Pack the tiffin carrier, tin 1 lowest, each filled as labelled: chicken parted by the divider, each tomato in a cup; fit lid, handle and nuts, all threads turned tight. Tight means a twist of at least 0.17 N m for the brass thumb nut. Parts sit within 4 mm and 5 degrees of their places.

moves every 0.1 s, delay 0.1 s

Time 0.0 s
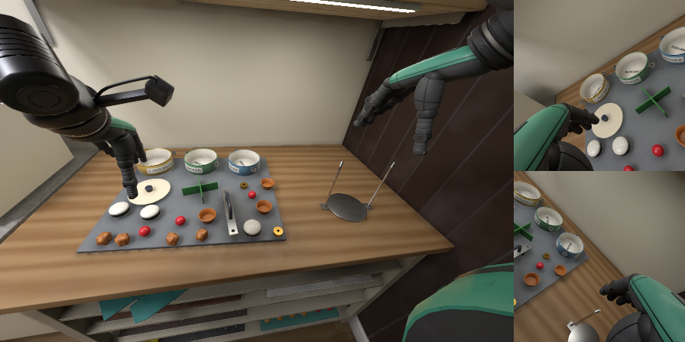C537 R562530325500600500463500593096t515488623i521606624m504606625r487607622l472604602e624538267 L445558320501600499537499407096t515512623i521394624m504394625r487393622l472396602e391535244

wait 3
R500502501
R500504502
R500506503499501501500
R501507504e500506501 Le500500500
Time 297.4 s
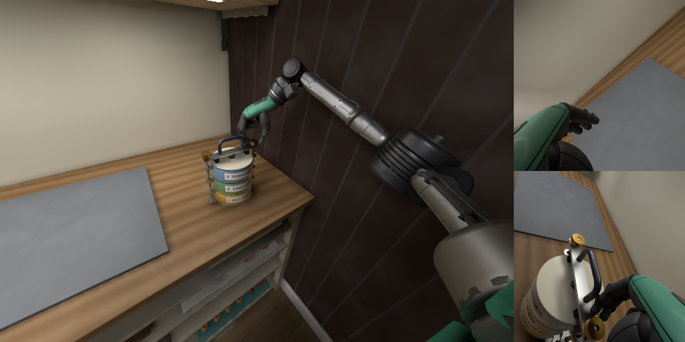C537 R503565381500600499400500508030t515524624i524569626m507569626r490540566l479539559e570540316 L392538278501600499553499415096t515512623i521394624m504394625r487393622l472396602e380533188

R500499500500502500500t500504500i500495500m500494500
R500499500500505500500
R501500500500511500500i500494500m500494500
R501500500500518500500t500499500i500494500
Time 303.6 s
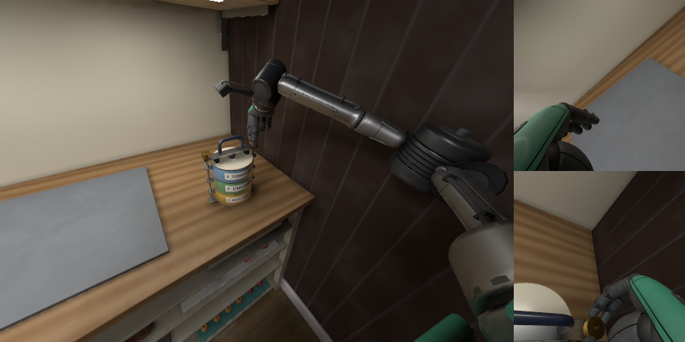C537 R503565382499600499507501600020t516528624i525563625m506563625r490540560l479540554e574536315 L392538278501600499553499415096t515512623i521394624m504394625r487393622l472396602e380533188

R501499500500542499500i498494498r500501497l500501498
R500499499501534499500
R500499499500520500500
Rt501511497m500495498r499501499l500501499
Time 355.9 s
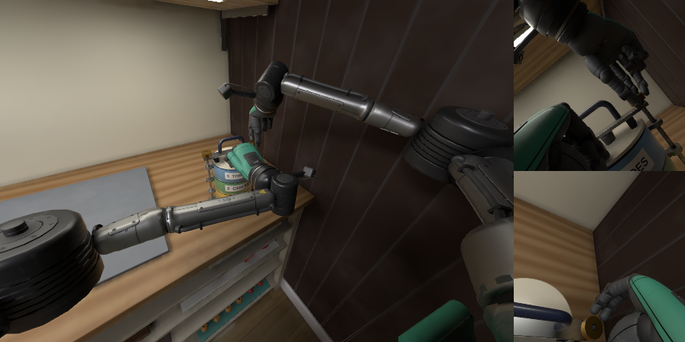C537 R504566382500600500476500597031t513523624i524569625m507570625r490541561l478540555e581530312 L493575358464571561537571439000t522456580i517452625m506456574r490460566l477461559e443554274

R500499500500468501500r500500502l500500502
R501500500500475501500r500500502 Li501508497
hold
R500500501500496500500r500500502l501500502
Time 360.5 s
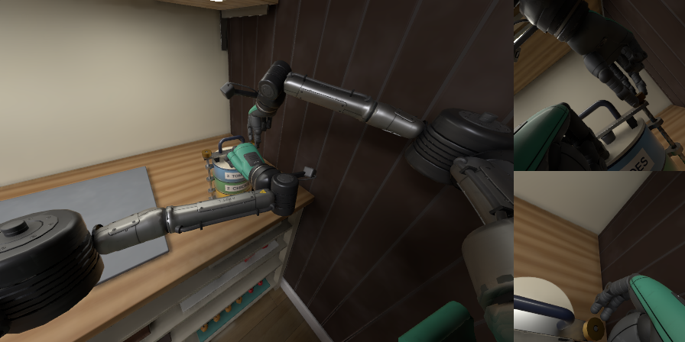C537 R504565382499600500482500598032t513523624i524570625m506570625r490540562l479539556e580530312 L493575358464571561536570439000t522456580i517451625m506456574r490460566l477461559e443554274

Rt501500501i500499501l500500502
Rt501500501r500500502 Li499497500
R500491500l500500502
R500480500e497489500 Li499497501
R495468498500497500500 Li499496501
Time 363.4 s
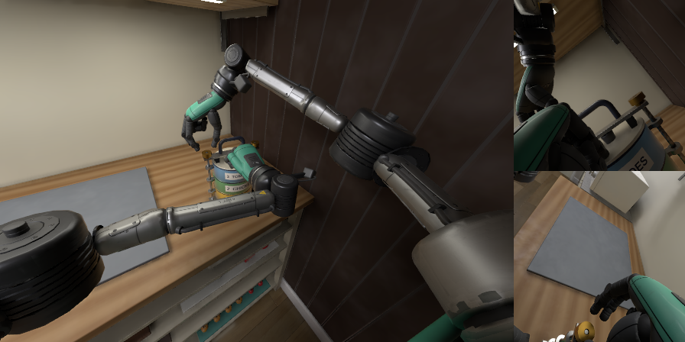C537 R469561362499600500405499470030t515524625i524569626m506570625r490540566l478539559e550533318 L493576358464571560536570439000t522456580i517450625m506456574r490460566l477461559e443554274

R500517501
R500513501 Li499497500
R500507501
Li499498500
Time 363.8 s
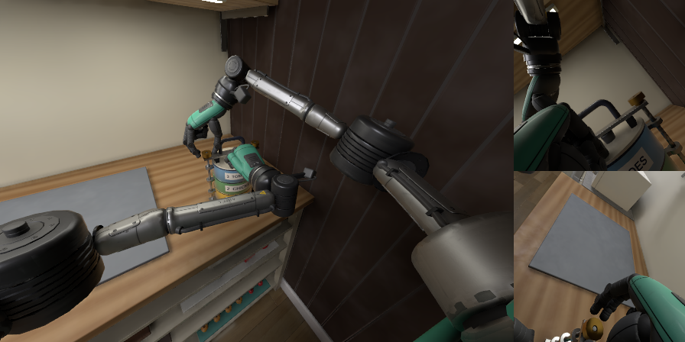C537 R469566362499600500404499470030t515524625i524569626m506570625r490540566l478539559e551536318 L493576358464571560536570439000t522456580i517449625m506456574r490460566l477461559e443554274

R500501501
Li500499500
hold
Rt500505500i500493500m500496500
hold
R500500500499501500500t500505500i500493500m500495500
R500500500499503500500t500500499i499498499m500495500
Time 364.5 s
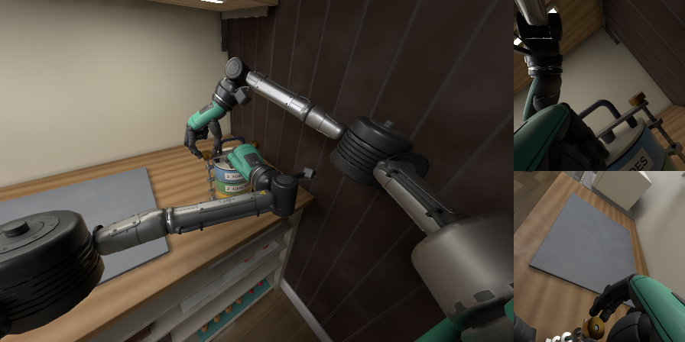C537 R469566362499600500404499471023t515527625i524565626m506566625r490540566l478539559e551536318 L493576358464571561536570439000t522456580i517450625m506456574r490460566l477461559e443554274

R500500500500508500500m500495500
R500500501500514500500t501504499i499496499m500500499 Li499498500
R501500501500522500500t501511498i500493499m500499499r500500498l500500499
R501500501500529500500t502515497i499492498m500496498r500500497l501500497
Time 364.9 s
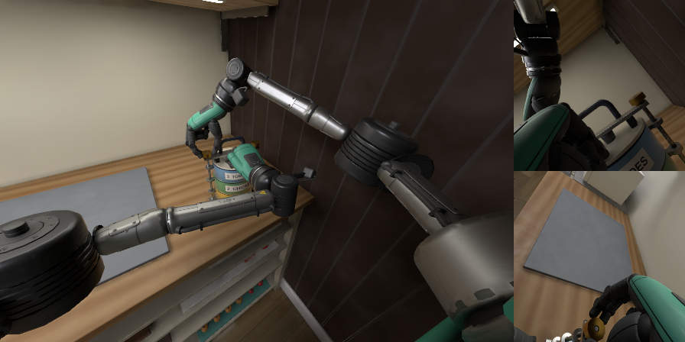C537 R469566362500600499401500484022t514527624i524563626m506564625r490540566l478539559e556537318 L493576358464571561536570439000t522456580i517450625m506456574r490460566l477461559e443554274

R500500501500534500500t502512497i499493498e526493498
R500500501500536500500t504510498r500500497
R500500501500536500500t505510498r500500497l501500498 Li499498500
R500500501500534501500l500500498 Li499498500
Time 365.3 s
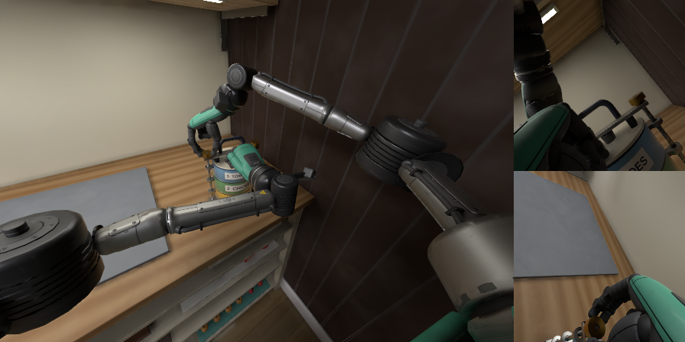C537 R470566362500600500403500523020t512529624i525563626m507564625r490540563l479539556e563535317 L493576358464571561536570439000t522456580i517450625m506456574r490460566l477461559e443554274

R500500502500526501500t506510498r500500497l500500498
R500500501500514500500t506511498r500500497l500500498
Rt506512497i498492498m499495498l500501498 Li499497500
Rt506514497m499494498r500501498l500501498
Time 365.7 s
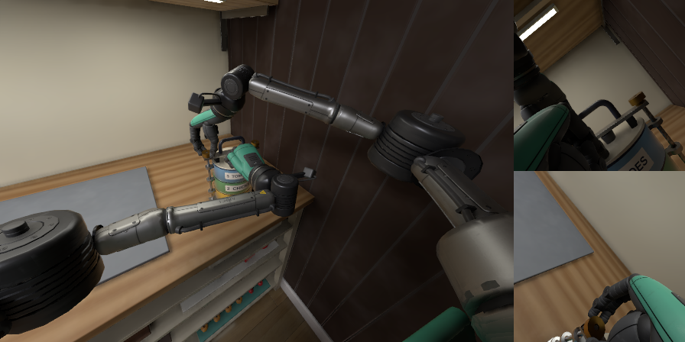C537 R470566362499600500417499556020t513528624i525563626m507564625r491540559l479539554e566532317 L493576358464571561536570439000t522456580i517450625m506456574r490460566l477461559e443554274

Rt506515496i498491497m499494497
Rr499501498l500501499
R500500501500504500500t506515496i498490497l500501499
R500500501500514500500m500495498r499501499
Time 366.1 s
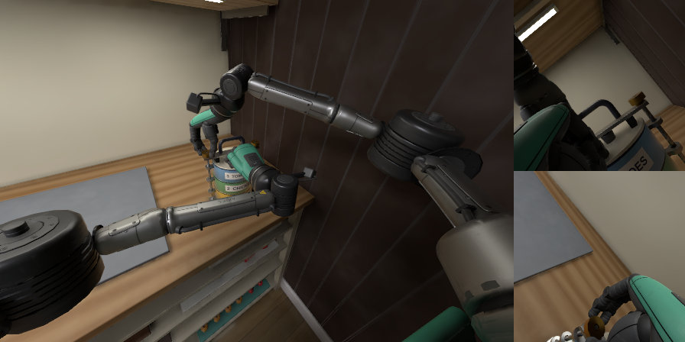C537 R470566362500600500417500556020t514529624i524563626m506563625r490541558l479541552e566532317 L493576358464571560536570439000t522456580i517450625m506456574r490460566l477461559e443554274

R500500501500527500500e495488500
R500500501500541500500
R500500501500547500500r500502499
R500500501500543500500
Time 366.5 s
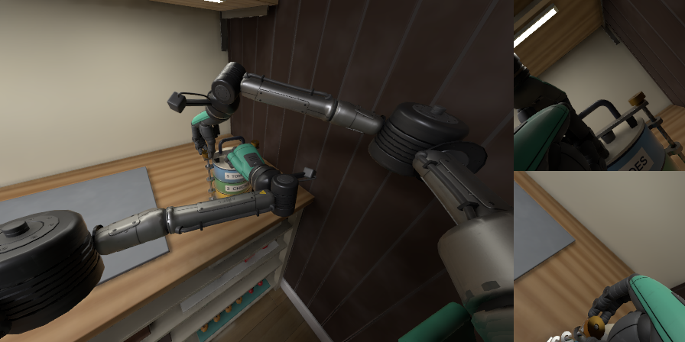C537 R469566362499600500439500580020t513529624i525563626m506564625r490541557l478541551e565529317 L493576358464571560536570439000t522456580i517450625m506456574r490460566l477461559e443554274

R500500501500532500500
R500500502500517500500
R501500502
Rt508516496m500494498
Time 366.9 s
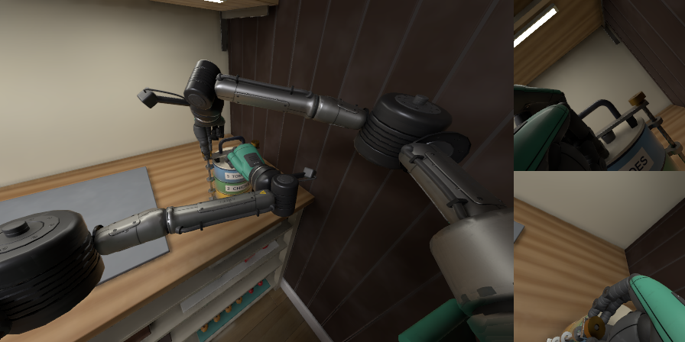C537 R469566362499600500480500598020t512528624i525562626m506564625r490543556l478541551e558527317 L493576358464571561537570439000t522456580i517450625m506456574r490460566l477461559e444554274

hold
hold
R501500501500498499500t506511497i498494498m500496498
R500500501500496499500t501503499i500498499m500499499
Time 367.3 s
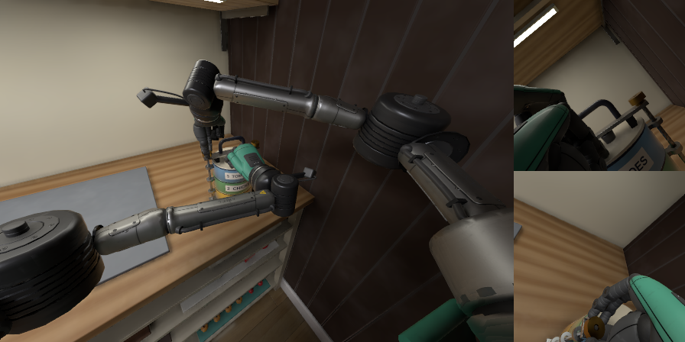C537 R469566362499600500481500598020t513528624i525562626m506564625r490543556l478541551e557527317 L493576358464571561536570439000t522456580i517449625m506456574r490460566l477461559e443554274

R500500501500491500500t499499500i500501500m500501500e508498499
R500500501500484500500t499499500i500501500m500502500
R500500500499471500500t500498500i500502500m500502500
R500501500499460500500t500498500i500502500m500503500
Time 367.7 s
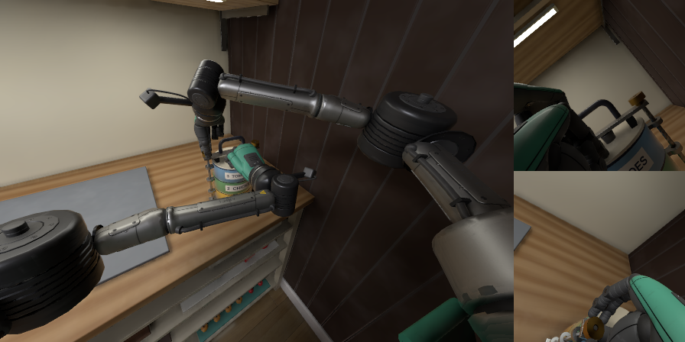C537 R469566362500600500469500595023t513526625i525564626m506565625r490543556l478541551e560526317 L493576358464571560536570439000t522456580i517449625m506456574r490460566l477461559e443554274

R500501500499453501500t500497500i500506500m500504501r500499502l500499502
R500500500500452501500t501498500i499506499r500498504
R499500500500452501500i499504499r500499503l501498505e502512501
R499500501500452501500t502500500i499500500r500499506l501499503
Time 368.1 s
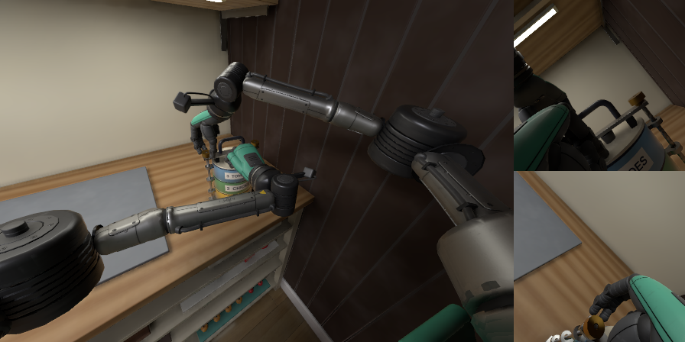C537 R470566362500600500422500562030t513524624i525569626m506569625r490542558l478541553e566531317 L493576358464571560536570439000t522456580i517449625m506456574r490460566l477461559e443554274

R499500501500452501500r500499505
R499500500500453500500i500499500r500499505l500500502
R499500500500459500500r500500502
R499500500500467500500r500500502l500500502 Li500498500
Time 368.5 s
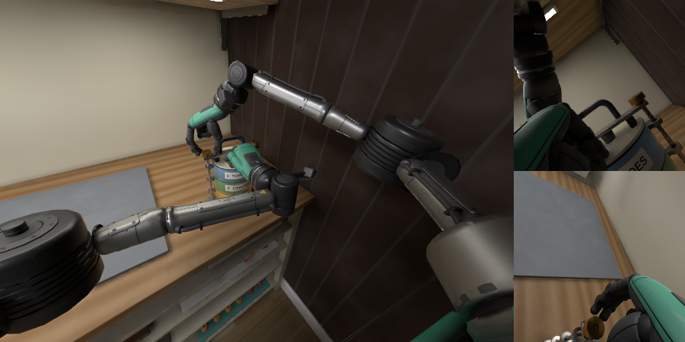C537 R469566362500600500400500495031t515524624i524569625m506569626r490540564l478539557e556536318 L493575358464571560536570439000t522456580i517449625m506456574r490460566l477461559e443554274

R500500500500480501500l500500502
hold
hold
R500501501500500499500l501500501 Li499498500
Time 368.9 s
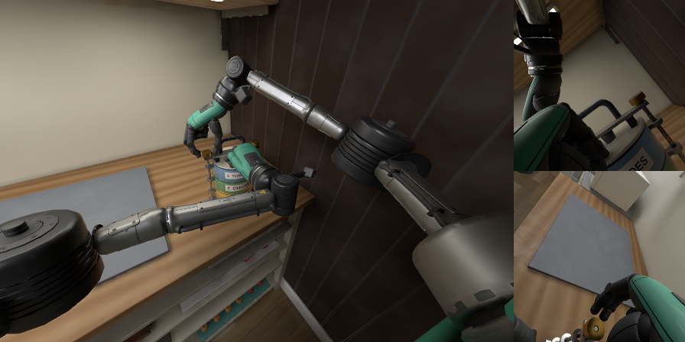C537 R470566361498600499404498471031t515524624i524569625m506569626r490540566l478539559e552536318 L493575358464571560536570439000t522456580i517450625m506456574r490460566l477461559e443554274

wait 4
Rt500501500
R500500501
hold
R500500501
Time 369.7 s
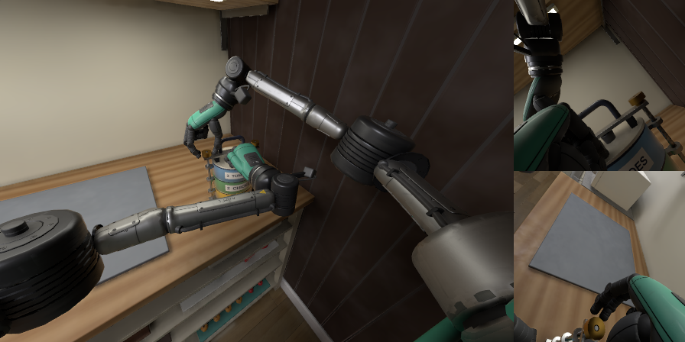C537 R470566362499600499404499471030t516525624i524569625m506569626r490540566l479539559e551536318 L493575358464571560536570439000t522456580i517450625m506456574r490460566l477461559e443554274

R500500501t500499500
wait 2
Rt499505500i500495500m500494500
hold
Rm500494500
Rt500499500i500495500m500494500
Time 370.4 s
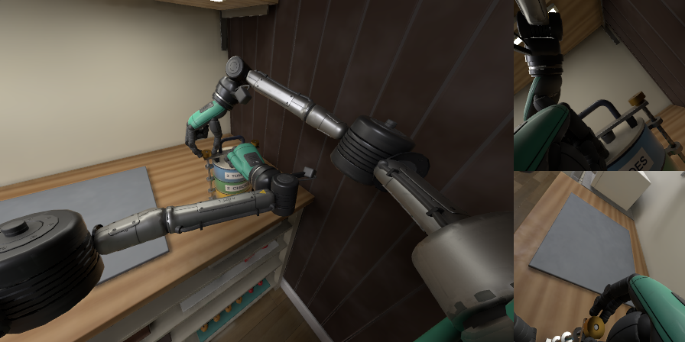C537 R470566362499600499404499471023t515527625i524565625m507565626r490540566l479539559e551536318 L493575358464571560536570439000t522456580i517450625m506456574r490460566l477461559e443554274

Ri500497500m500499499
Rt501507498i499498499m500497498
Rt501514497i499497499m499496498r500500497l500500498
Rt501518495i499495498m499493497
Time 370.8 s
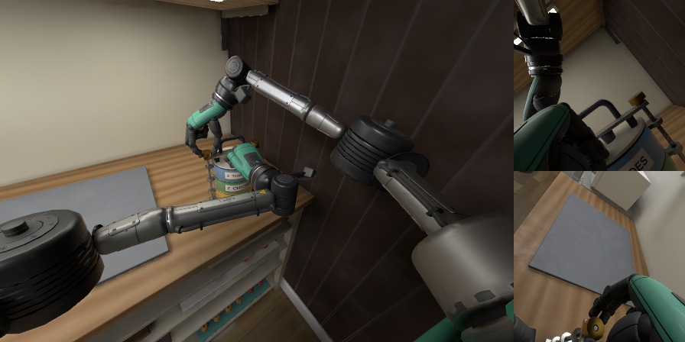C537 R470566362499600499404499471022t515527624i524564625m507564625r490540566l479539559e551536318 L493575358464571560536570439000t522456580i517450625m506456574r490460566l477461559e443554274

R500500501500501500500t501516496r500500497l501500497
R500500501500503500500i499493498m500492497r500500497
R500500500500508500500r500500497l501501498e510497500
R500500500500514500500r500500497l500500498
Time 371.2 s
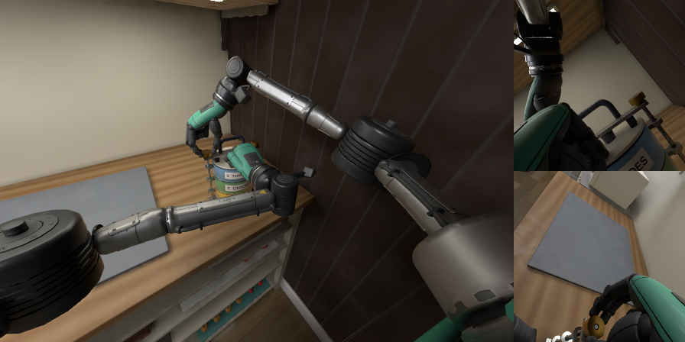C537 R470566362499600499403499475020t514529624i524564625m506563625r490540562l479540556e553536318 L493575358464571560536570439000t522456580i517450625m506456574r490460566l477461559e443554274

R500500501500522500500
R500500501500530500500t504515496r500500497l500500498
R500500502500535500500
R500500502500537500500
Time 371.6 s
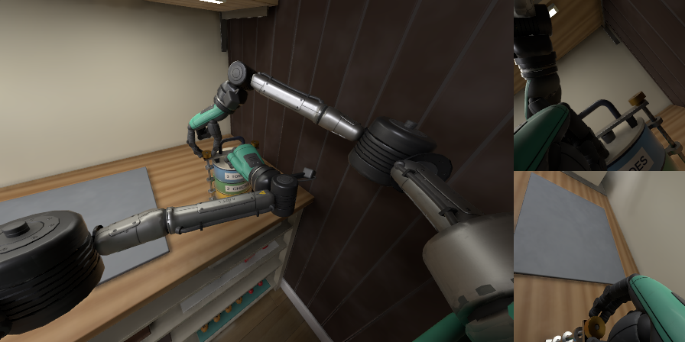C537 R470566362500600499400500506020t512529624i524563625m507565626r490540559l479540554e559536318 L493576358464571561536570439000t522456580i517449625m506456574r490460566l477461559e443554274

R500500503500536500500t507515496m499490496r500501498l500501498e517488497
R500500503501534500500
R500500503501526500500
Rt508515496i499496499r499501499l500501499
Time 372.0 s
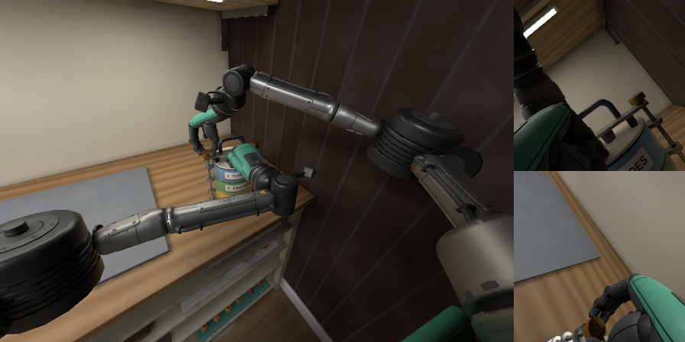C537 R469566362500600500415500553019t511529624i524562625m507565626r490541557l478541552e567531317 L493575358464571561536570439000t522456580i517449625m506456574r490460566l477461559e443554274

R501500503500505500500
hold
Rt508515496r500502499
hold
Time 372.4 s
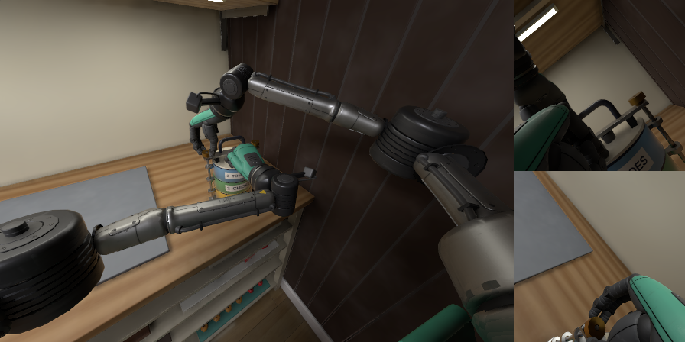C537 R469566362499600500417499556020t512529624i524562625m507564626r490541556l478542551e567531316 L493575358464571560536570439000t522456580i517449625m506456574r490460566l477461559e443554274

Rt505509498i499497499m500494498r500501500
Rt500502500i500499500m500499500r500499500
Rt499499500i500501500m500501500
Rt499499500i500502500m500502500r500499500
Rt500499500i500502500m500502500
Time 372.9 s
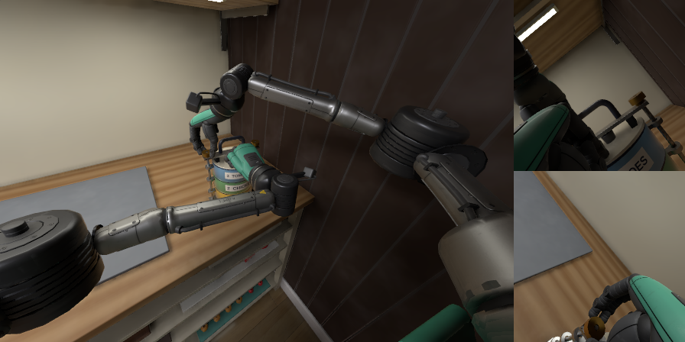C537 R469566362499600500417499556022t512527625i524563625m507565626r490542556l478542551e567531316 L493575358464571560536570439000t522456580i517449625m506456574r490460566l477461559e443554274

Rt500498500i500503500m500503500
Rt500496500i500504500m500503500
hold
Rt501499500m500502500r500499502l500499502
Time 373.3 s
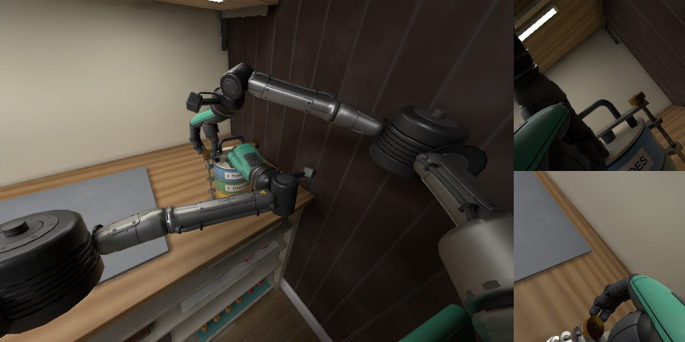C537 R470566362499600500418499557028t512525625i524566625m507568626r490542556l478542551e567531316 L493575358464571560536570439000t522456580i517449625m506456574r490460566l477461559e443554274

Rt502501500r500499506l500499503
R499500500500499500500i499501500r500499505l501497504
R500500500500497500500t502501500m499500499l501499505
R500500501500494500500r500500502
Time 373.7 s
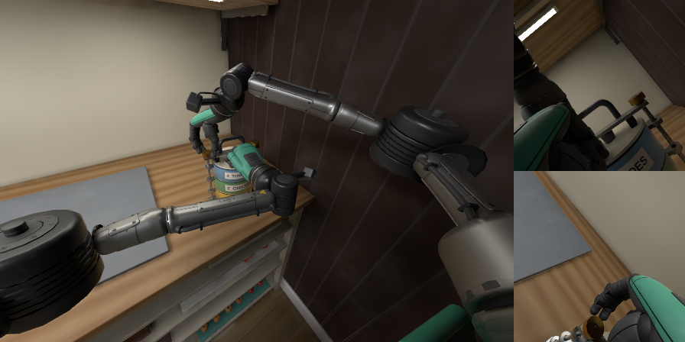C537 R470566362499600500417499556031t514524625i524569625m507570626r490540561l478540554e567531316 L493575358464571560536570439000t522456580i517449625m506456574r490460566l477461559e443554274

R500500501500489500500r500500502l500500503
R499500501499486500500r500500502 Li500499500
R499500500499486500500r500500502l500500502
R500501500500485500500r500500502
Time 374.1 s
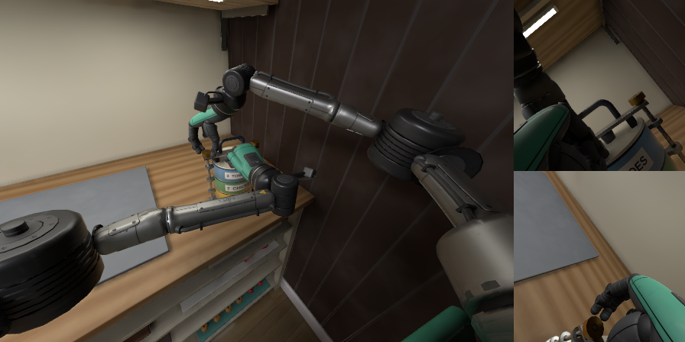C537 R470566362500600500411500545030t515524625i523569625m506570625r490540563l478539558e566532317 L493575358464571560536570439000t522456580i517449625m506456574r490460566l477461559e443554274

R500500500500480500500r500500502
R500501500500478500500r500500502e492503501
R499500501500485501500
hold
